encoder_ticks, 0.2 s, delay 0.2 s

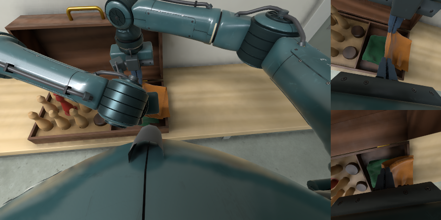R joints 86 3 -85 74 84 -94 69, 477 50 951, 0 -1 -100, 3 -100 1, 2. L joints 94 21 -103 134 53 -95 116, 369 48 953, 58 2 -81, 2 -100 -1, 3. Torso joints 390. Base. Head -5 55. Camera 101 -6 1307, 57 -5 -82, -9 -100 0
3021,2079,1083,2888,3007,976,2831,2,3118,2287,876,3575,2648,965,3370,3,390,0,0,2048,1990,2674

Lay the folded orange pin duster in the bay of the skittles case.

3010,2029,1061,2830,2999,1005,2824,0,3110,2339,826,3599,2596,997,3365,5,390,0,0,2048,1990,2674
